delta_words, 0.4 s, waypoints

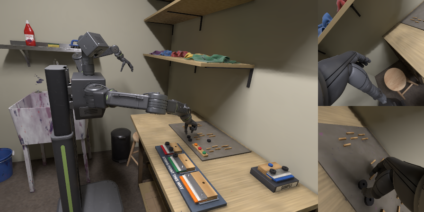R 232 508 1023, 0 100 0, 83 0 56, 22, tips 13 16 104, 13 64 105, 5 37 63, -9 34 55, -19 34 49. L -276 187 1530, 0 100 0, -92 0 -40, 81, tips 13 10 103, 18 -89 104, 3 -90 105, -11 -90 102, -24 -88 86. Base. Camera 559, 2 31 95, 100 -6 0

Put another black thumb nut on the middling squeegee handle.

R down 28 near 1 tipaway 0 close 1t500499500i500500500m500500500r500500499l500500500 L near 1 B500500500
